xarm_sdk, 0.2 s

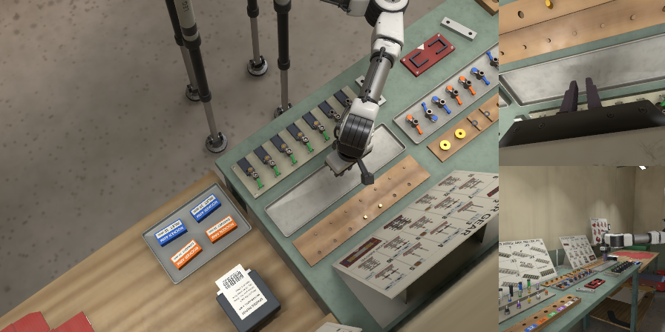R 752 40 912, -2 0 -100, 22 -97 0, 16. Base. Camera 1161 -326 2236, -36 10 -93, 40 92 -5
arm.set_servo_cartesian([751.5, 39.7, 912.3, -180.0, 1.0, 12.9])
arm.set_gripper_position(124)
base.move(0.0, 0.0, 0.0)

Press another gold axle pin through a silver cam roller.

arm.set_servo_cartesian([810.9, 40.2, 911.9, -180.0, 0.5, 12.9])
